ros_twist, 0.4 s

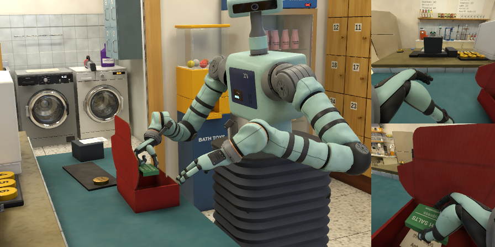R 460 2 109, -1 64 -77, 100 2 0, 34, tips 12 7 105, 13 70 106, 5 38 52. L 421 326 180, 24 -66 -71, -94 -35 0, 81, tips 13 10 103, 18 -89 104, 3 -90 105. Base. Camera 874 1444 588, -35 -91 -21, -93 37 -2

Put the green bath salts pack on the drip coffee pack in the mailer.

right_twist: {linear: {x: 0.008, y: 0.014, z: -0.088}, angular: {x: 0.00, y: 0.00, z: 0.00}}
right_gripper: {position: 0.019}
right_thumb: {thumb_x: 0.000, thumb_y: 0.000, thumb_z: 0.000}
right_index: {index_x: 0.000, index_y: 0.000, index_z: 0.000}
right_middle: {middle_x: 0.000, middle_y: 0.000, middle_z: 0.000}
left_twist: {linear: {x: 0.000, y: 0.000, z: 0.000}, angular: {x: 0.00, y: 0.00, z: 0.00}}
left_gripper: {position: 0.081}
left_thumb: {thumb_x: 0.000, thumb_y: 0.000, thumb_z: 0.000}
left_index: {index_x: 0.000, index_y: 0.000, index_z: 0.000}
left_middle: {middle_x: 0.000, middle_y: 0.000, middle_z: 0.000}
cmd_vel: {linear: {x: 0.000, y: 0.000}, angular: {z: 0.000}}
